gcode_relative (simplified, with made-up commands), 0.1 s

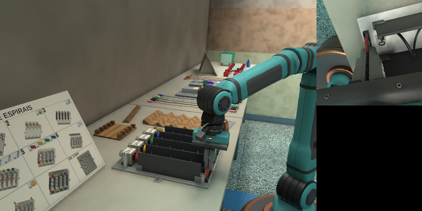R 487 358 905, 0 -1 -100, 98 -21 0, 3. Base. Camera 543 1214 1348, 13 -95 -27, -99 -14 2

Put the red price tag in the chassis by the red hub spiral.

G91 G1 X-0.1 Y0.1 Z-4.1 A0.0 B0.0 C0.0 S0.0
